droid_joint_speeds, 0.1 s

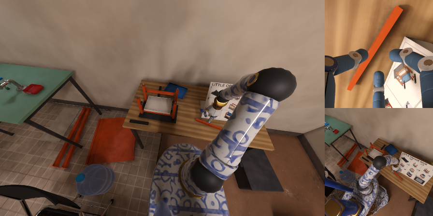R joints 34 37 13 112 -14 32 10, 453 -168 843, 0 0 -100, 94 -35 0, 36, tips 0 -26 147, 22 13 147, -22 13 147. Torso joints 540. Base. Camera 13 156 1555, 58 4 -81, 7 -100 0

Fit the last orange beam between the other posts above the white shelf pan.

[0.31, 0.25, 0.10, -0.05, -0.29, -0.15, 0.02, 0.75, 0.000, 0.000, 0.000, 0.000, 0.000, 0.000, 0.000, 0.000, 0.000, 0.001, 0.000, 0.000, 0.00]
